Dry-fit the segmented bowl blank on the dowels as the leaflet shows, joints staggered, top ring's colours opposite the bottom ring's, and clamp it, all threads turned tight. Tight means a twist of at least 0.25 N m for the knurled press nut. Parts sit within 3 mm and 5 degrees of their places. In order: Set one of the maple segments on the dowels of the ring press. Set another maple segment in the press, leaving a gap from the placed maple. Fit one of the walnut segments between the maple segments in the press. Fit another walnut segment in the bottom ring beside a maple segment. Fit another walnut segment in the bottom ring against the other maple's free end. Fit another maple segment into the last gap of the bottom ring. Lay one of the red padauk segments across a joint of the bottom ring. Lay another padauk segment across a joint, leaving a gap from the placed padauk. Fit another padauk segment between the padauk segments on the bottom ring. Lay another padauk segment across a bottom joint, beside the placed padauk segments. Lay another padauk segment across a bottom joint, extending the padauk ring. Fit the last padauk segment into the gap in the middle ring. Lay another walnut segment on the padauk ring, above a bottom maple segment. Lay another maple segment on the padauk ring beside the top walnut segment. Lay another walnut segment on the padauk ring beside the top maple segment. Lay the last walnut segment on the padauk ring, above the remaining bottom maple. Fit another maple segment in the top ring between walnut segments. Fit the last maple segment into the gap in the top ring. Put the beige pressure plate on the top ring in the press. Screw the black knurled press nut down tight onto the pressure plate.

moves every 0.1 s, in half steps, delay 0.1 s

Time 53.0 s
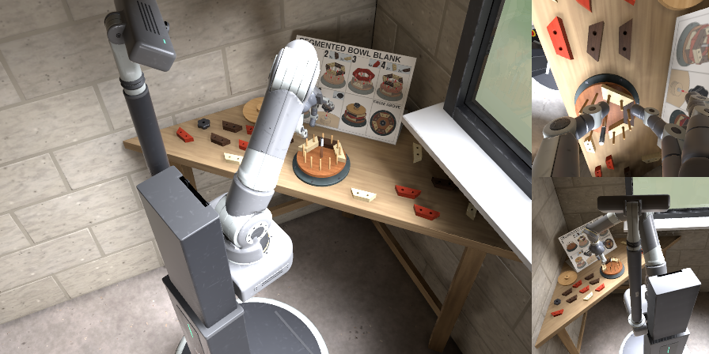C549 R515809578509600500551496586035t500469676i530612667m500528678r470617663e506690495

R417524491516518528500r500505496
R421548492517516526500i500506496
R433562493514514521500
R449562494512510516500i500501499
R468552496509506511500
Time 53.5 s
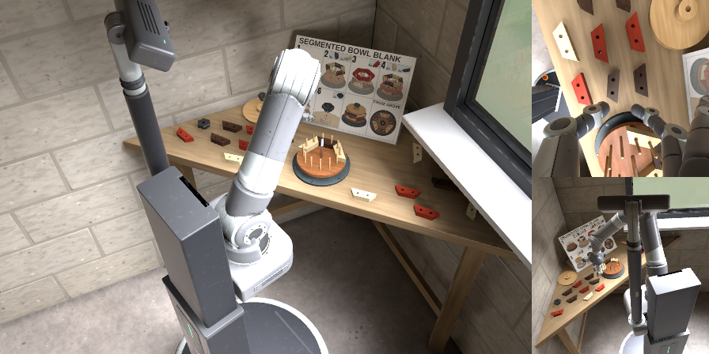C549 R495819576489598514563496577036t500470676i530624658m500528678r470624657e506688490

R484536497505504506500i500502498
R494520498
R498506499i500504496
hold
hold
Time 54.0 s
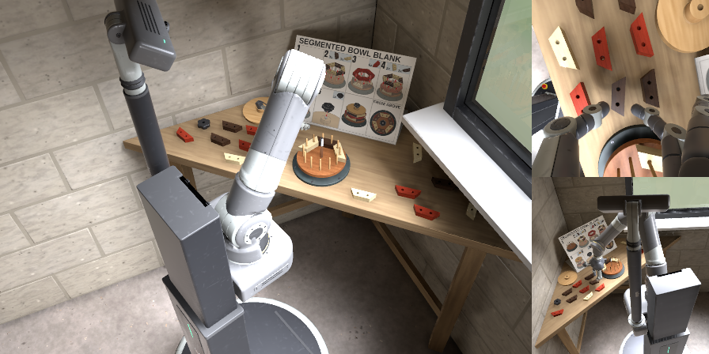C549 R491826576486598517565496576036t500470676i530622659m500528678r470624657e508690493

Ri500504496
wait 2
R499512497
R497524497
R498532499
R500532500502500501500t500504500i500503497m500497500
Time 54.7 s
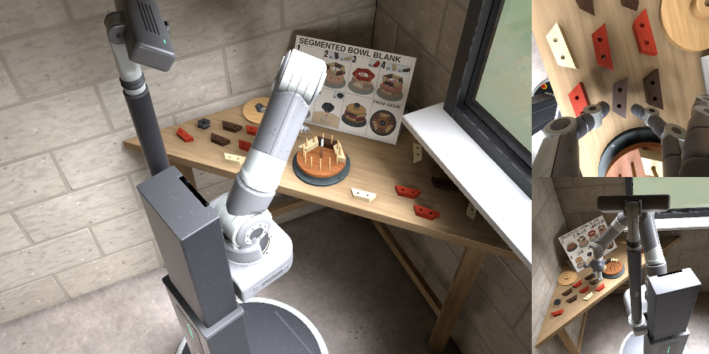C549 R491829576486598517565496576036t500470676i530622659m500528678r470624657e509691494

R501524498t500505500m500496500
R501514498500500500500t500505500m500496500
R500506500t500505500m500496500
Rt500505500m500496500
Rm500496500
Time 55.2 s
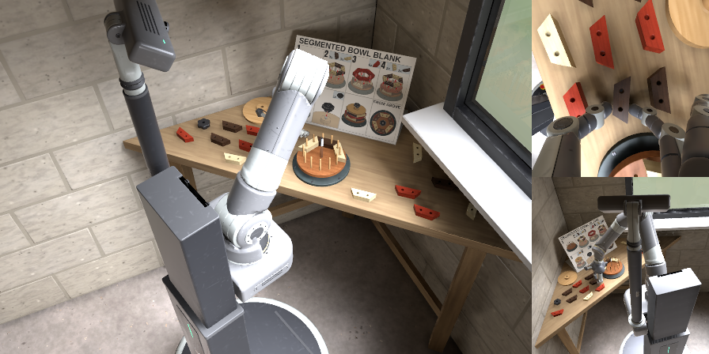C549 R491833575485597517565497576027t500474676i530621660m500524678r470624657e511694497

Rt500501500m500499500
R503502503t500511496i500502499m500485494r500498501
R503484503t500521491i500498501m500469486r500495504
R504458501503502499500t500529486i500494505m500460478r500492506
R508428494501510498500t500523490i500492506m500467484r500492506e476468449
R514408488500520500500t500516494i500492506m500475490r500492506e462458434
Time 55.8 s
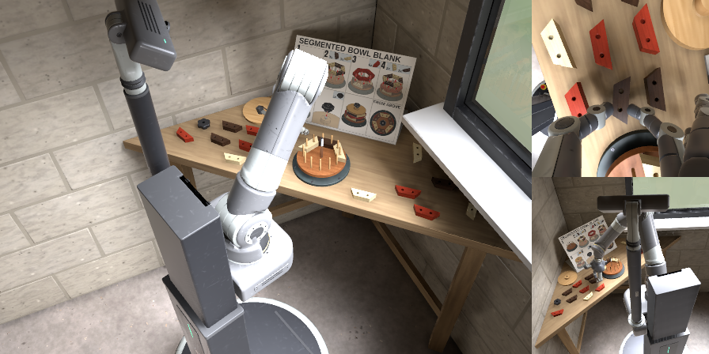C549 R491829576485597518565496575020t500477675i530619661m500521677r470620661e509692494

R526402483499532502500t500512496i500492506m500480492r500492505
R534400477499542502500t500515495i500492505m500476490r500492505
R541408471500552500500t500518493i500492505m500472487r500492505
R546422468500558500500t500521491m500468485r500492505
R548440467499562502500t500524490i500494503m500464482r500492505
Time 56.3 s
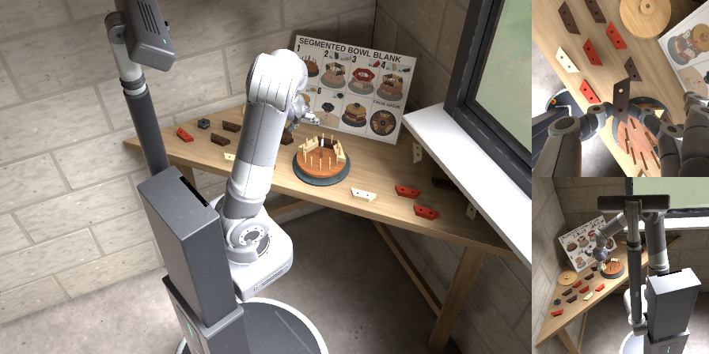C549 R499803570493597522587496549021t500477675i530607671m500521677r470608669e491679475

R553458466497564501500t500526488i500494503m500461479r500492504
R553476464497566501500i500494503r500491504
R553492464500566500500i500495502
R553506466500564500500i500495502
R552514468498564499500
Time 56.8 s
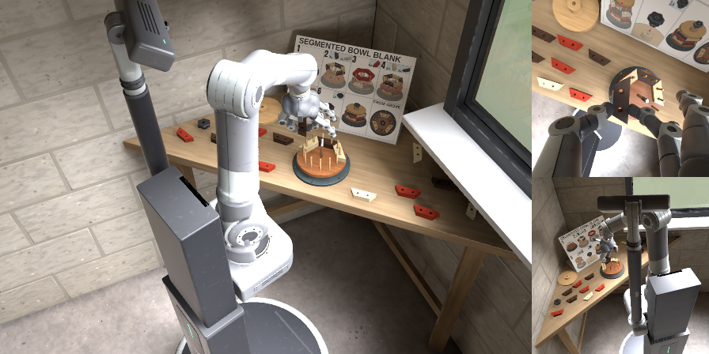C549 R514793561506597522599497489020t500477675i530599675m500521677r470596675e475676468

R549522469498560499500
R543526471499554497500
R539534475499550497500
R537538476501546498500
R531538481500538500500
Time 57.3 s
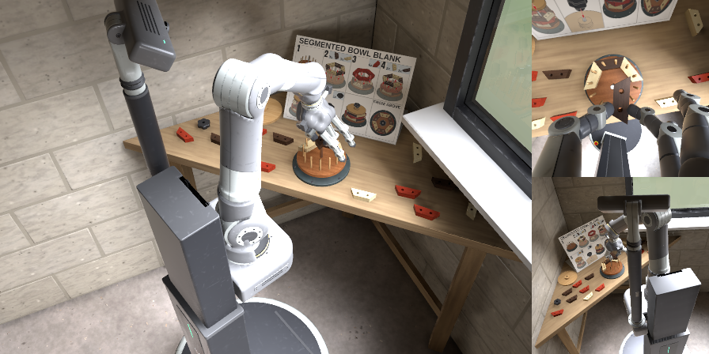C549 R527800553516597515579496439020t500477675i530595676m500521677r470595676e480677469

R524534484500530500500
R516530490501520498500
R508524494501512498500
R503512497t500524490i500498501m500463481
Rt500518493i500496502m500471487r500497502
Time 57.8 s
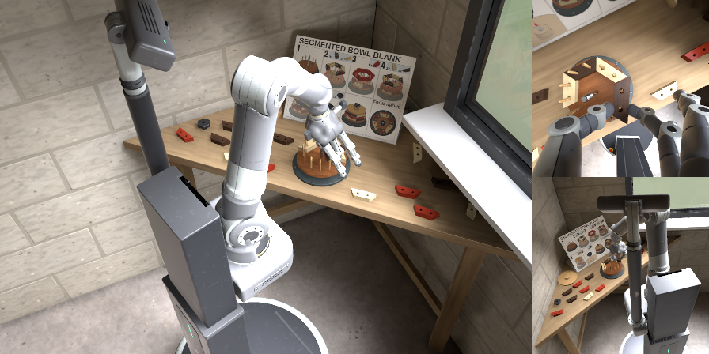C549 R533809549520597511560497420020t500477675i530595676m500521677r470594676e488678472

Rt500513496i500494503m500479492r500494503
Rt500510497i500497501m500482494r500497502
Ri500500499m500482493r500500499
Rt500511496i500502499r500503499
hold
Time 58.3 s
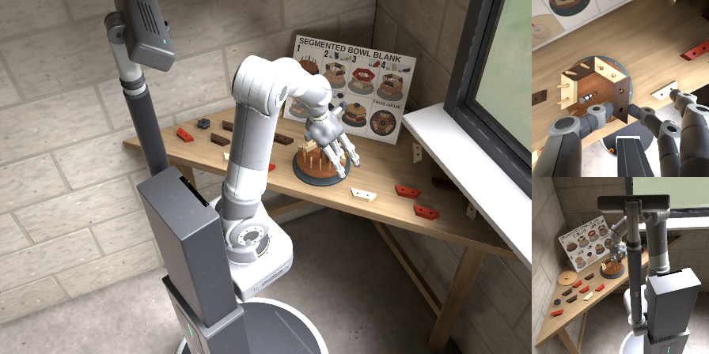C549 R533809549520597511560497420021t500476675i530591677m500521677r470591678e488678472

Ri500503499
hold
R500502500501500498500
R500506500502498494500
R498514499
R501520498
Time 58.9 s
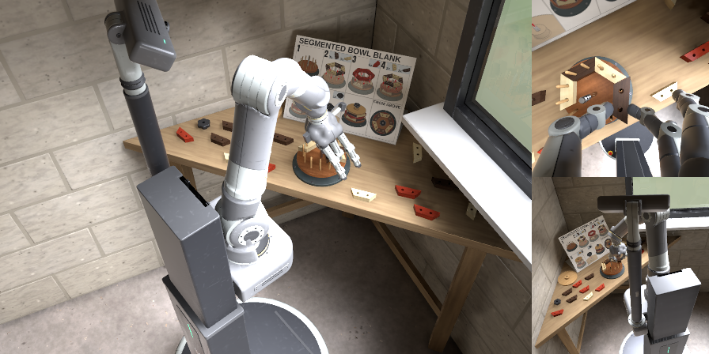C549 R533810549522597512561496421021t500476675i530594676m500521677r470594677e488678472

R503526499
R501530498e529508509
R501532498
R501532498
R500532500t500513495m500480492r500501499
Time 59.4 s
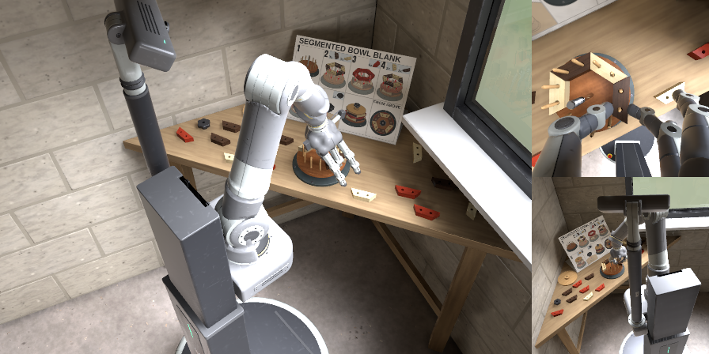C549 R533818549522597512561496421021t500476675i530594676m500521677r470594677e494680475

R500530500t500512496i500499500m500481493r500500499
R500522500t500509497m500486495
R501512498t500507498m500488496
R501508498i500501500r500501500
Rt500508498m500485495
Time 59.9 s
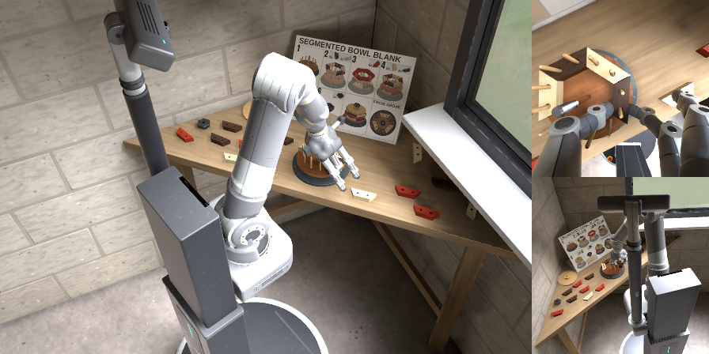C549 R533824549522597513561496421022t500477675i530593676m500522677r470593676e498682479

Rt500509497m500483493
Rt500511496m500481492
Rt500509497m500484494
R501506498t500503499m500495498
R501504498t500499500m500501500
R501502498t500497500m500502500
R501496498t500496500m500503500
R501478498t500495500m500503500
R498454499t500497500m500503500
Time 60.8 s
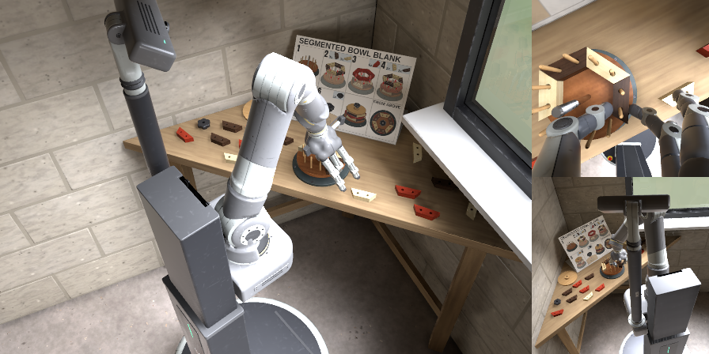C549 R533823549522597512561496421026t500475675i530594676m500524677r470594676e498682478

R488434505499494502500i500507497r500507497
R472426514497484503500t500498501i500517491m500502500r500517491
R449434528494470506500t500498501i500517491r500517491
R425448539493456508500t500498501i500516490m500501501r500516490
R409460549491448510500i500514489r500514489
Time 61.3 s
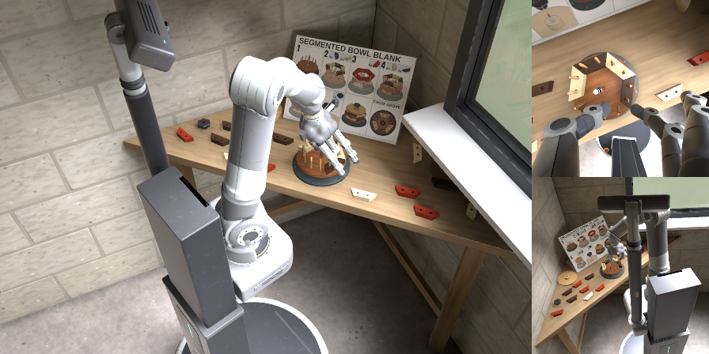C549 R527807552519597513570496429033t500471675i530608670m500528677r470608670e485678471

R402466553488444511500i500512491r500512491
R398474556486440510500i500509493
R396482557485438508500r500505496e551514537
R394488557486440506500e562522551
R394492557486442506500
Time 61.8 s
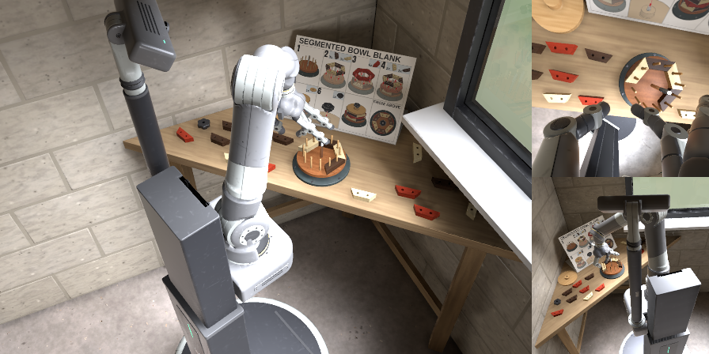C549 R500798566506600508597496476035t500470676i530625657m500528678r470624658e488679476

R394500557484440503500i500501499
R394508557485440502500
R395520555485442500500
R397530554487444496500i500502498
R400544552489444494500
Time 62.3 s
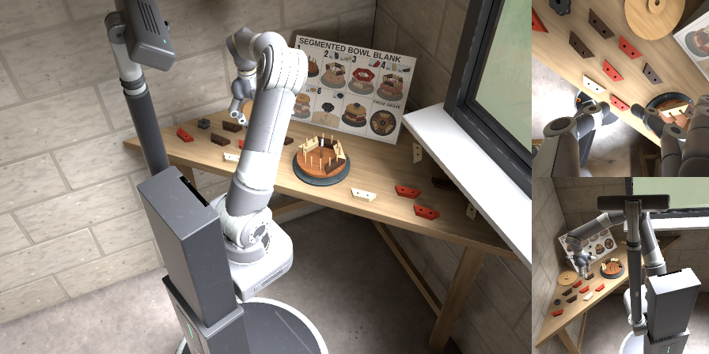C549 R470799581504600495595498533035t500470676i530623658m500528678r470625657e499690500

R405554550489446494500e471568606
R410564545491450495500e460570599
R415570542494454494500e447568588
R426566535495460494500
R440560529497468495500
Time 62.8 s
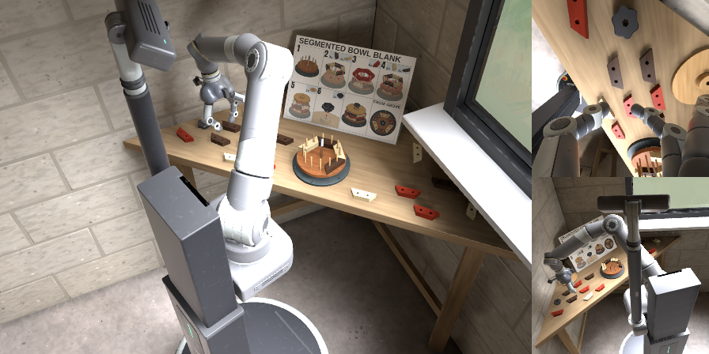C549 R445815594514598487567500574035t500470676i530623659m500528678r470625657e489709529

R465544518499480496500
R482530511501488498500
R494514505
R500504500
hold
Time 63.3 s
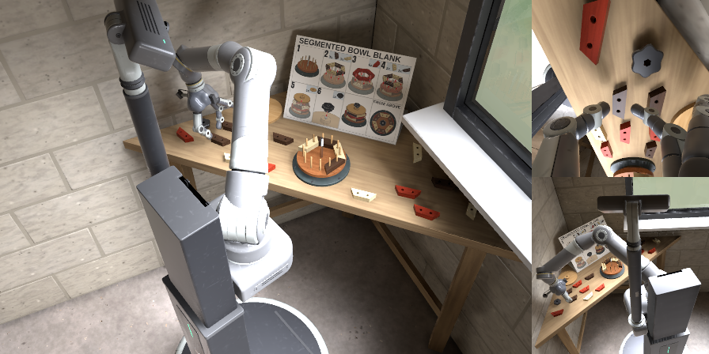C549 R435826599520597488552500585035t500470676i530623659m500528678r470625657e480718538

hold
hold
R500510500
R499522497
R499530497
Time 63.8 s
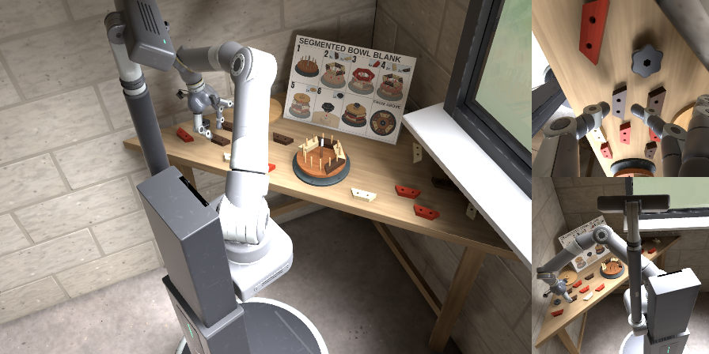C549 R435827599519597489552500585035t500470676i530623659m500528678r470625657e480718538

R500530500t500503501i500502498m500495500
R500524500t500504501m500494500
R500516500t500505500
R498508499t500506500m500494500
R500506500t500502499m500498499
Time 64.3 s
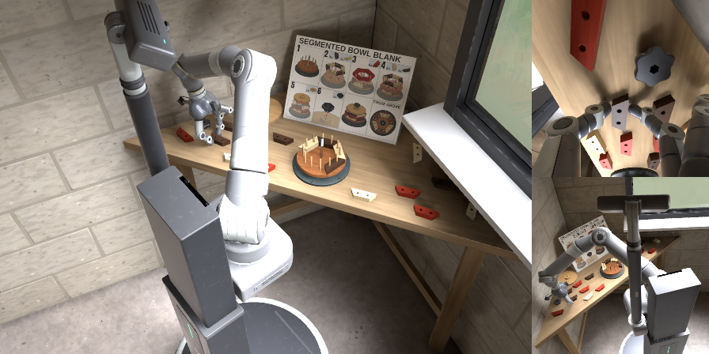C549 R435834599519597488552500585027t500473676i530622660m500523678r470625657e479721540

Rt500512496i500501499m500483493r500498502
Rt500522491i500497502m500468485r500494505
R502502501t500529487i500493505m500460478r500492507
R506484500503496499500i500492506m500461479r500492506e508492494
R514466496501490498500i500495504r500492506
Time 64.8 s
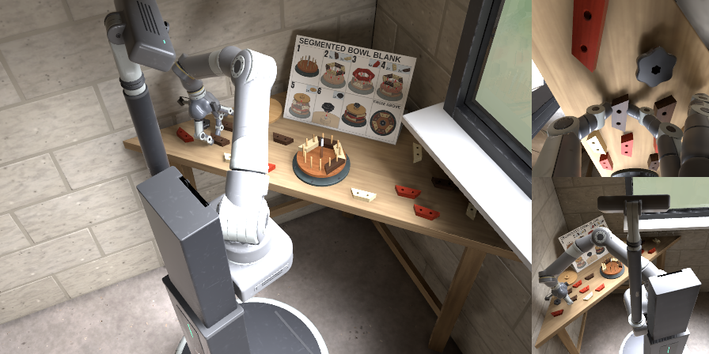C549 R435834598519597488552500585020t500476675i530616665m500519677r470620661e480722541

R526460485500480500500t500523491i500497502m500467484r500492506
R536468478500470500500t500517494i500497502m500474489r500492505
R545476477500464500500t500515495m500478491r500492505
R549480471500460500500t500518493m500473488r500492505
R559480466500452500500t500521492i500500499m500469486r500492505
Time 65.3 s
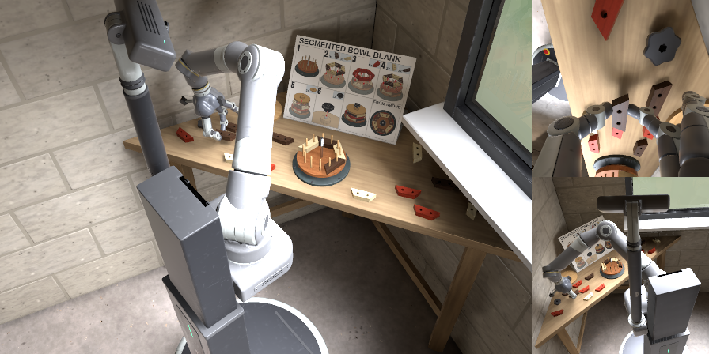C549 R443826595521597493532500595021t500476675i530607671m500520677r470607670e486713533

R571480462498444499500t500524490i500501499m500465483r500493504
R578480458498438499500t500526489i500500499m500462480r500496502e558454430
R582478454500434500500t500527488i500495503m500460479e561454421
R582478454500436500500m500461479r500499500e544450413
R576480457498440499500t500526489i500493503r500498501e530454411
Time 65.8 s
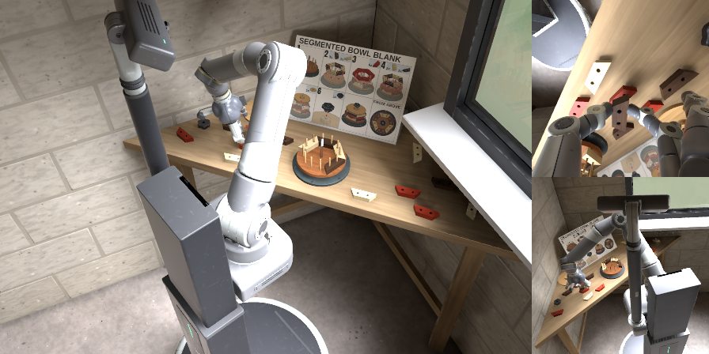C549 R462820584522597506477499597020t500476675i530605671m500520677r470599675e500700515

R573482460498442499500i500497501m500462480e526460412
R573482462498444499500i500498501r500497501e507458410
R571480462498446499500t500525489i500496502r500498500e488456412
R566482464498448499500e482462419
R565484468500448500500i500497501r500499500e482470425
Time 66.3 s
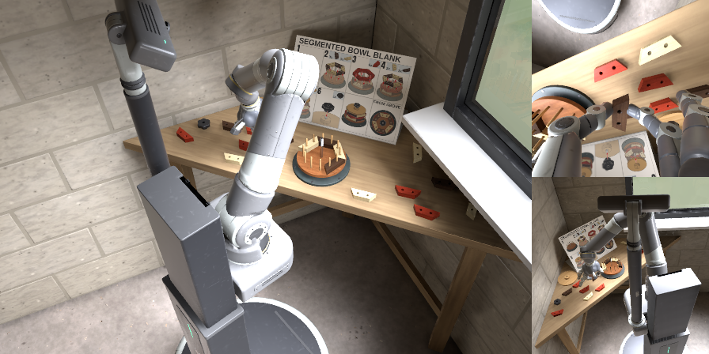C549 R483815573515597517428500569020t500477675i530599675m500520677r470596676e504687490

R565484468500452500500e483478434
R560484469500454500500i500499500e488484444
R555486471498454499500e495490450
R557486472498456499500e506496456
R558488470500454500500e530504453
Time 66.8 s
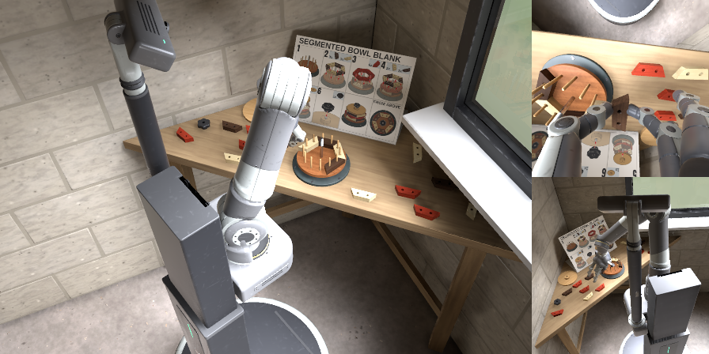C549 R499810564506597522404500529020t500477675i530595676m500520677r470595676e500681472

R555490471500456500500e544510455
R548494475500464500500e541514465
R535500484498472499500e535514475
R522508490498482499500e529512488
R513510493500490500500
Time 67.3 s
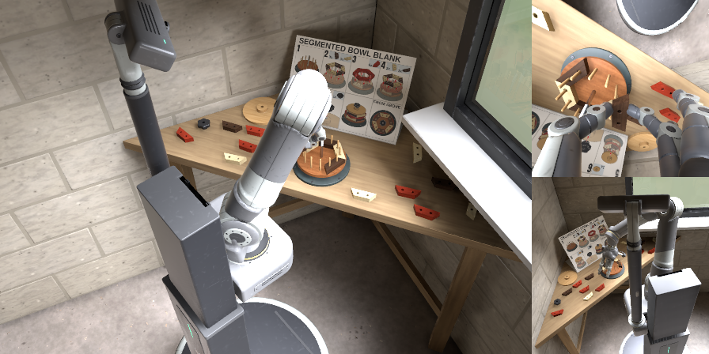C549 R512808557498597523400500492020t500477675i530594676m500520677r470595676e510684461

hold
Rt500521491i500499501m500468485r500498501
Rt500515494i500496502m500476490r500495502
Rt500511497m500483494
Ri500499500r500499501
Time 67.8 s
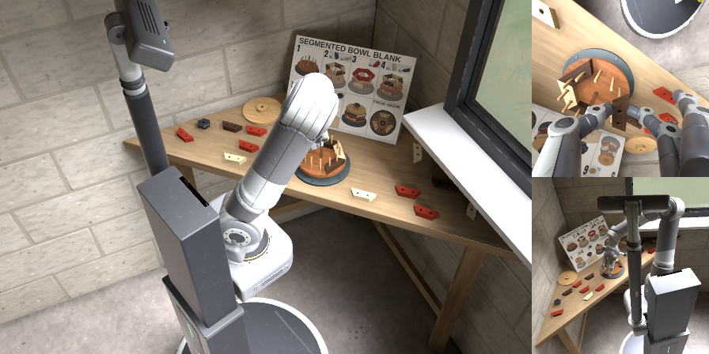C549 R514810557497597522401500488020t500476675i530593677m500520677r470594677e512685460

Ri500501499
Ri500502499r500502499
hold
Rt500511496i500502499m500484494r500502499
R499504502502500501500t500510496m500485494
R499510502503500503500
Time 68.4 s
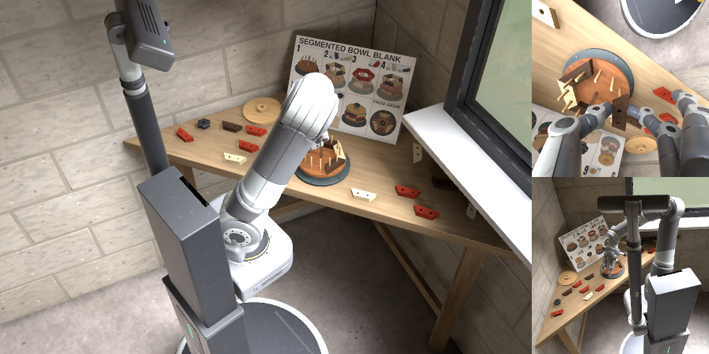C549 R514810557497597523401500488021t500476676i530593677m500520678r470594677e512685460

R500514500
R500520500m500484494
R498528499
R497534501t500512496m500481493
R498532499t500514496m500479492
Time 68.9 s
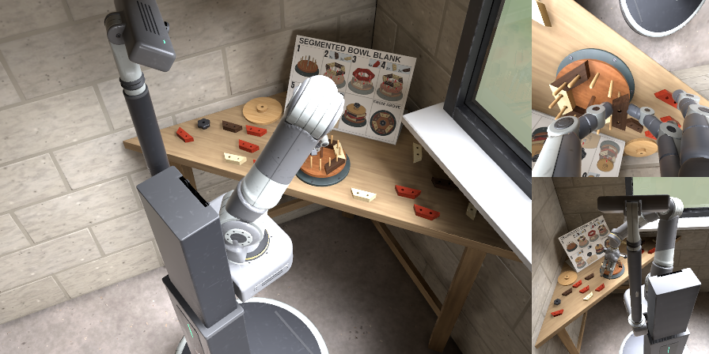C549 R514816557496597524401498488021t500476675i530594676m500521678r470595676e515687462

R497532501t500517494m500475489
R499534502t500519492m500471487
R500528500t500518493m500474488
R500518500t500516494m500475490
R497508501m500476490
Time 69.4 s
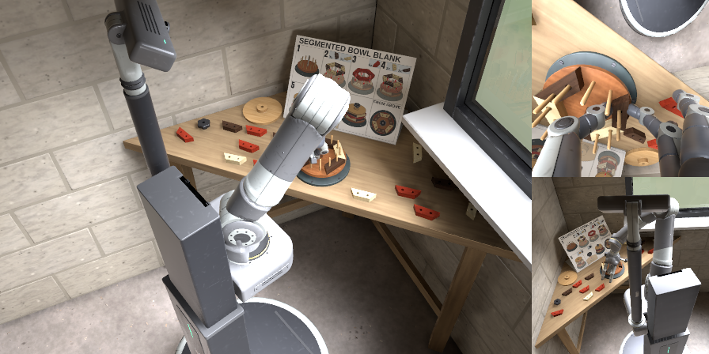C549 R514824557495597524401498488021t500476675i530594676m500520677r470595676e519689468

R497506501t500513495m500479491
Rt500512496m500480492
Rm500481493
hold
Rt500506498m500489496
Rt500501500m500499500
R499502502t500499500m500501500
R499500502t500497500m500502500
R497490501t500496500m500503500
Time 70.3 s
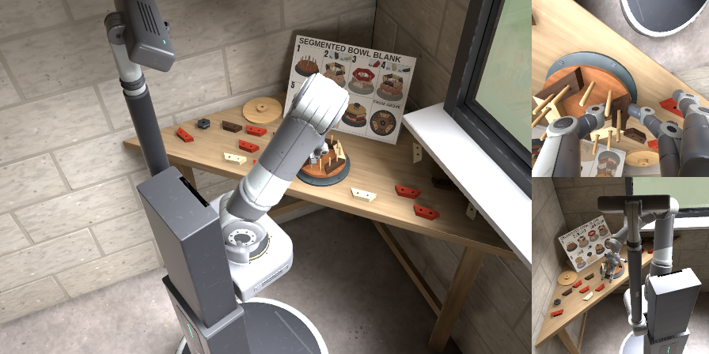C549 R514824557496597524401499488023t500475675i530594676m500522678r470595676e518689468

R498470499t500496500m500503500
R496448501500506500500t500497500m500503500
R484430503500516500500t500499500i500510495m500504500r500510495
R468438507500526500500t500499501i500517491r500517491
R453466510499540502500i500517491r500517490
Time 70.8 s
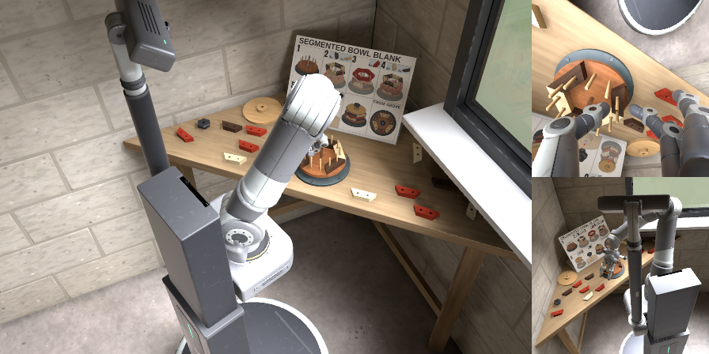C549 R512813557497597524400499494032t500471675i530596675m500526678r470596676e511685463

R443492514499548502500t500499501i500519487r500516489
R440506517497550501500i500514490m500501500r500514489e440484538
R441512515499550502500i500511491r500511492e468494536
R445514514500548500500i500506495r500507495e483500534
R448514513500546500500r500503497e495504536
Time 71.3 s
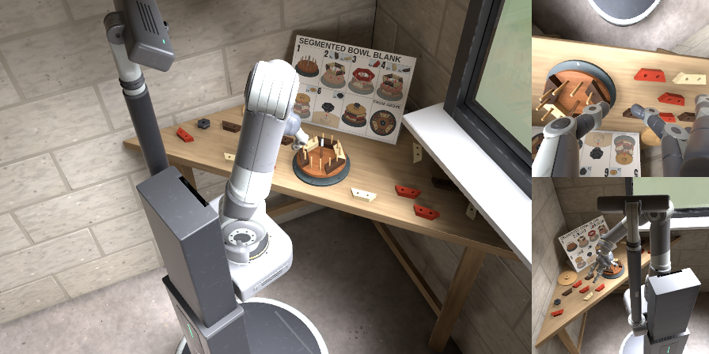C549 R497810561507597523407498537035t500470676i530621660m500528678r470621660e493679470

R445514514500548500500r500501499e506508540
R443514514501550503500i500501499r500501499e515512547
R443514514501550503500r500504496e521518553
R441514515500552500500r500504496e525524560
R438516516500552500500r500503497e512526567
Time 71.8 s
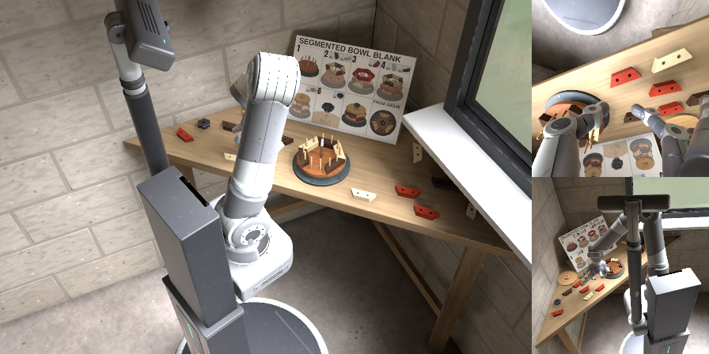C549 R482814565516597517434497575036t500470676i530624657m500529678r470622659e495682482

R438516518502554501500r500504496e495522570
R434516517502558501500r500504496
R431516518501560503500
R429518519501562503500
R431518518500560500500r500503498
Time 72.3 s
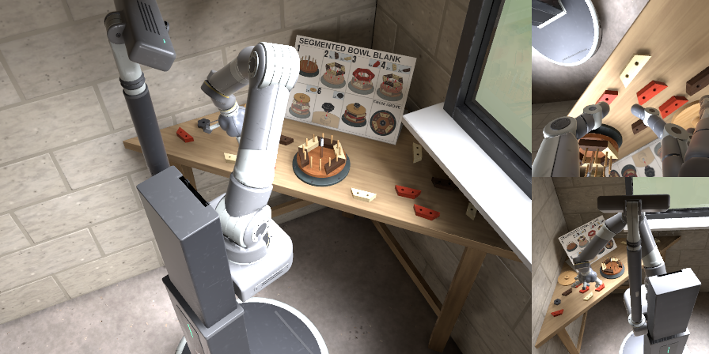C549 R465819569522597507483497599036t500470676i530624657m500529678r470622659e494689502

R438520516500554500500
R450522512502542501500
R468522507502528501500
R484518505502514501500
hold
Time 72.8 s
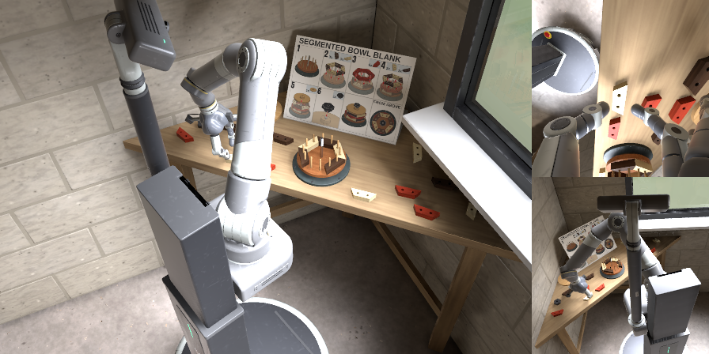C549 R450825573523597497529496596036t500470676i530624657m500529678r470624657e486697517

R498502499499500502500
hold
R500500500500500500500
hold
hold
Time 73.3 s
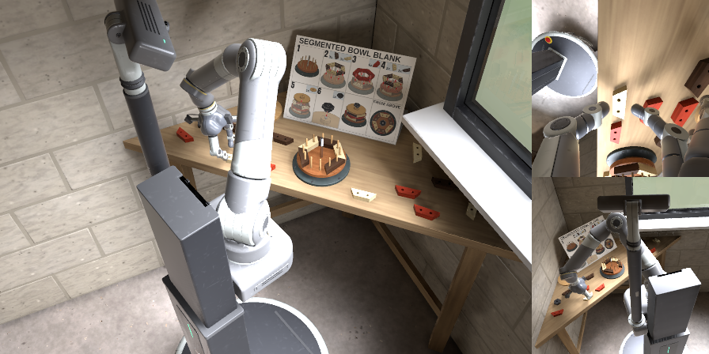C549 R449826573523597496531497595036t500470676i530624657m500529678r470625657e486698519

R503512499e508508507
R503526499
R503534499
R501532498t500504500m500496500
R501524498t500505500m500495500
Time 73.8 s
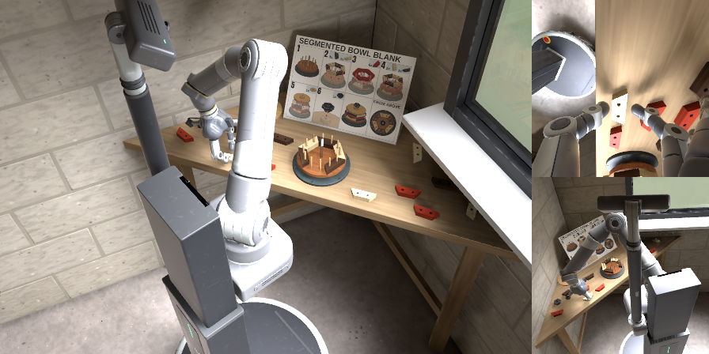C549 R449831573523597496531497595036t500470676i530624657m500529678r470625657e487701521

R500516500t500505500m500495500
Rt500505500m500495500
Rt500505500m500495500
hold
Rt500505498i500499501m500492497r500499501
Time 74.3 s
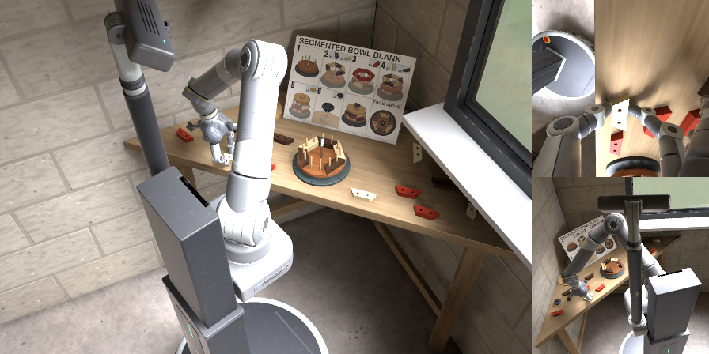C549 R449833573522597495531498595025t500474676i530624657m500522678r470625657e487702523

R501504503t500516494i500495504m500476490r500494505
R506488502503506499500t500526489i500493506m500463481r500493506
R511466499503512499500t500528488i500492506m500462479r500492506
R519450493502522501500t500523491i500492506m500468484r500492506
R530446491502536501500t500517494i500492506m500475489r500492506
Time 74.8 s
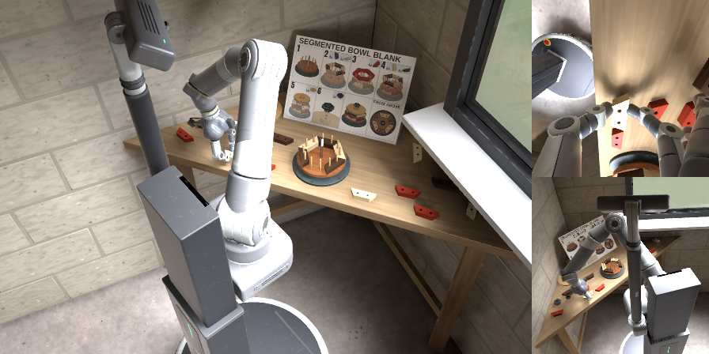C549 R451829573522597495537497593020t500476675i530617663m500520677r470617663e487700521

R543446489500552500500t500513496i500492505m500480493r500492505
R553442485498562499500t500515495i500492505m500477491r500492505e518472455
R558444483500566500500t500518493i500492505m500473488r500492505e519474454
R560450483500568500500t500520492i500492505m500470486r500492505
R558458483498570499500t500521491i500492504m500468484r500492505
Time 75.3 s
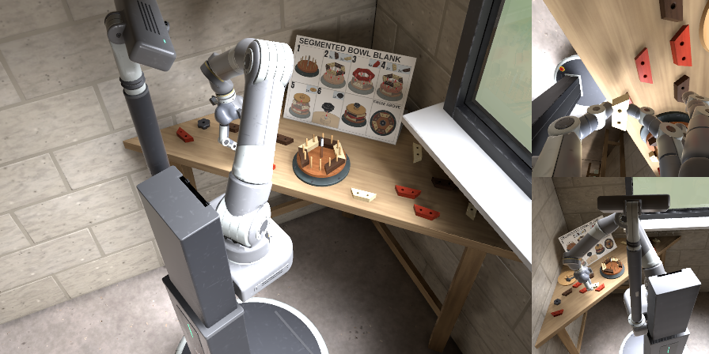C549 R464814568516598485580496560021t500476675i530606670m500520678r470605671e491692508

R560466483498570499500t500523491i500491504m500466483r500492504
R560474483498568499500i500493504
R560478481498568499500
R559486481500568500500t500522491r500497501
R559492481500568500500
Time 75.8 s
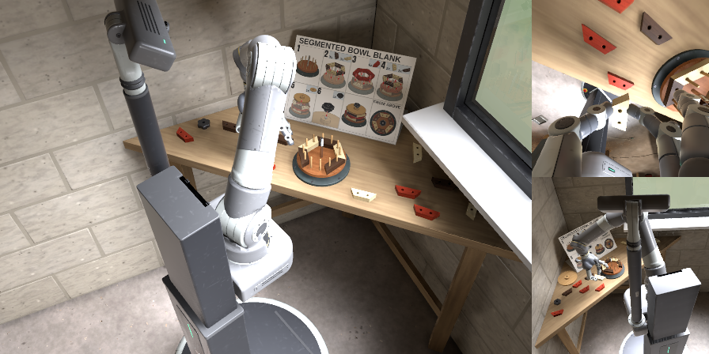C549 R480805563503597478600496497020t500477675i530596676m500520677r470596676e493687497

R560496481498568499500
R560498481498568499500
R559500479500568500500e513494473
R559500479500568500500
R561500479500568500500
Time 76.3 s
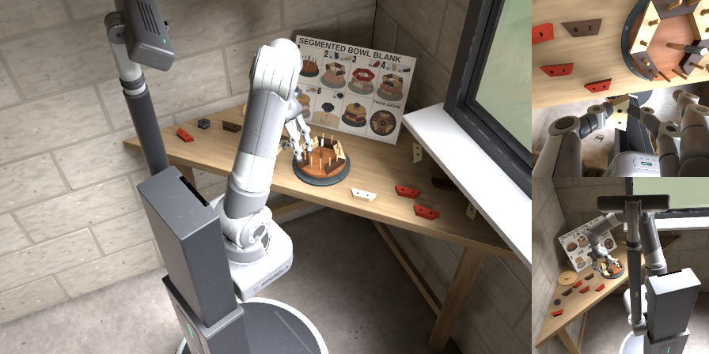C549 R496805558488597480577496436020t500477675i530595677m500520677r470594676e495684490

R559502481500568500500m500467484
R559502481500568500500
R559502481501568498500
R557504478501568498500
R555506478500566500500
